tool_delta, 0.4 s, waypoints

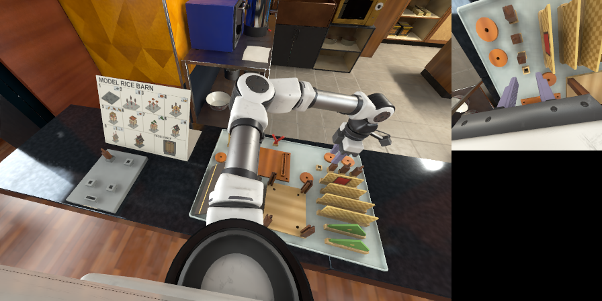R 411 536 392, -1 100 1, -25 1 -97, 36. Base. Head 8 52. Camera 649, 0 79 61, 100 0 0

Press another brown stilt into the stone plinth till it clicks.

R528494506501500500500 B500500500
